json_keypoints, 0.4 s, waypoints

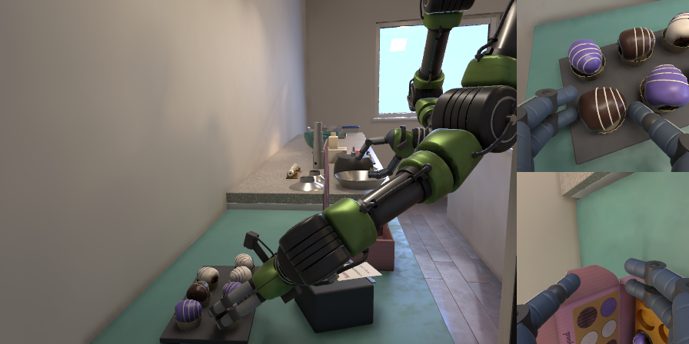R 309 -196 196, 78 -25 -57, -58 4 -81, 44, tips 0 -31 146, 12 29 147, -12 30 147. L 660 332 41, 74 -23 -64, -41 -90 -15, 50, tips 0 34 146, 12 -33 147, -12 -33 146. Base. Camera 567 939 394, 6 -98 -18, -100 -5 -4
{"right": {"points": [214.9, -166.0, 264.5, 327.4, -196.7, 221.8, 290.2, -194.3, 169.9], "thumb": [0.0, -31.4, 145.6], "index": [11.5, 29.4, 146.6], "middle": [-11.5, 29.6, 146.8]}, "left": {"points": [571.3, 359.1, 117.7, 645.5, 300.6, 35.9, 674.1, 363.5, 46.7], "thumb": [0.0, 34.2, 145.6], "index": [11.5, -33.0, 146.7], "middle": [-11.5, -32.7, 146.3]}, "base": [0.0, 0.0, 0.000]}

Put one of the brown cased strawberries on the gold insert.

{"right": {"points": [214.7, -166.1, 264.6, 327.2, -196.8, 221.9, 290.0, -194.4, 170.0], "thumb": [0.0, -32.0, 145.6], "index": [11.5, 29.5, 146.5], "middle": [-11.5, 29.8, 147.0]}, "left": {"points": [571.3, 359.1, 117.8, 648.7, 307.7, 37.2, 670.9, 356.5, 45.5], "thumb": [0.0, 25.6, 145.7], "index": [11.5, -24.6, 146.7], "middle": [-11.5, -25.4, 146.3]}}
